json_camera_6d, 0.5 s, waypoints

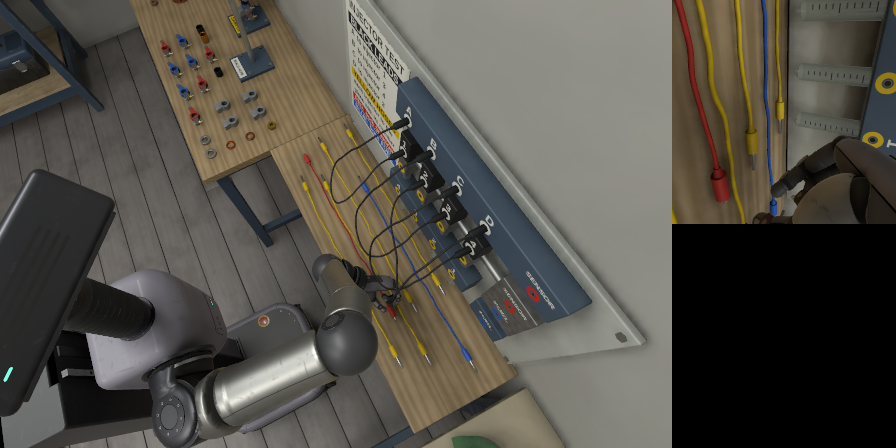R 129 197 943, 36 83 43, 89 -44 10, 8, tips 13 24 104, 13 54 106, 5 36 62, -8 34 55. Base. Camera 1819, -8 -38 -92
{"arm": {"position": [0.129, 0.197, 0.943], "rotation": [-0.275, -0.350, 0.896, 0.891, -0.442, 0.101], "gripper": 0.008, "thumb": [0.013, 0.024, 0.104], "index": [0.013, 0.054, 0.106], "middle": [0.005, 0.036, 0.062], "ring": [-0.008, 0.034, 0.055]}, "base": [0.000, 0.000, 0.000]}

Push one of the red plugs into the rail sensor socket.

{"arm": {"position": [0.140, 0.221, 0.995], "rotation": [-0.276, -0.349, 0.895, 0.890, -0.444, 0.102], "gripper": 0.009, "thumb": [0.012, 0.024, 0.104], "index": [0.013, 0.054, 0.106], "middle": [0.005, 0.036, 0.062], "ring": [-0.008, 0.034, 0.055]}, "base": [0.000, 0.000, 0.000]}
